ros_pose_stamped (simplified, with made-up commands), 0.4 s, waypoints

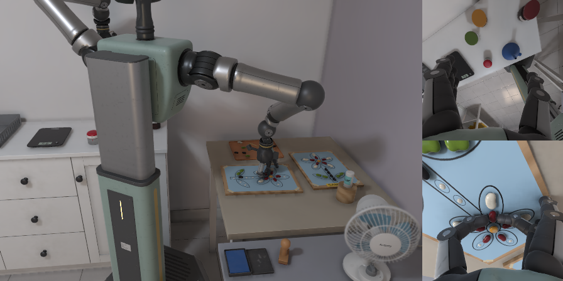R 328 -402 16, 8 -2 -100, 99 -13 8, 14, tips 0 -16 129, 23 86 141, 0 15 131, -23 89 140. L 341 443 427, 0 0 -100, 0 -100 0, 126, tips 0 76 145, 23 -74 147, 0 -74 147, -23 -74 147. Base. Camera -990 -733 839, 82 37 -44, 42 -91 1
right_pose: {position: {x: 0.3280, y: -0.4018, z: 0.0157}, orientation: {x: 0.750, y: 0.660, z: 0.024, w: 0.033}}
right_gripper: {position: 0.0137}
right_thumb: {thumb_x: 0.0000, thumb_y: -0.0161, thumb_z: 0.1286}
right_index: {index_x: 0.0230, index_y: 0.0857, index_z: 0.1412}
right_middle: {middle_x: 0.0000, middle_y: 0.0153, middle_z: 0.1310}
right_ring: {ring_x: -0.0230, ring_y: 0.0888, ring_z: 0.1402}
left_pose: {position: {x: 0.3410, y: 0.4427, z: 0.4268}, orientation: {x: 1.000, y: 0.000, z: -0.002, w: 0.001}}
left_gripper: {position: 0.1261}
left_thumb: {thumb_x: 0.0000, thumb_y: 0.0757, thumb_z: 0.1449}
left_index: {index_x: 0.0230, index_y: -0.0741, index_z: 0.1465}
left_middle: {middle_x: 0.0000, middle_y: -0.0741, middle_z: 0.1465}
left_ring: {ring_x: -0.0230, ring_y: -0.0741, ring_z: 0.1465}
base: {forward: 0.0000, left: 0.0000, turn_left: 0.000}

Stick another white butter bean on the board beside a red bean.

right_pose: {position: {x: 0.3444, y: -0.3891, z: 0.0379}, orientation: {x: 0.747, y: 0.663, z: 0.022, w: 0.031}}
right_gripper: {position: 0.0166}
right_thumb: {thumb_x: 0.0000, thumb_y: -0.0179, thumb_z: 0.1287}
right_index: {index_x: 0.0230, index_y: 0.0954, index_z: 0.1348}
right_middle: {middle_x: 0.0000, middle_y: 0.0166, middle_z: 0.1310}
right_ring: {ring_x: -0.0230, ring_y: 0.0957, ring_z: 0.1352}
left_pose: {position: {x: 0.3408, y: 0.4428, z: 0.4270}, orientation: {x: 1.000, y: 0.000, z: -0.001, w: 0.001}}
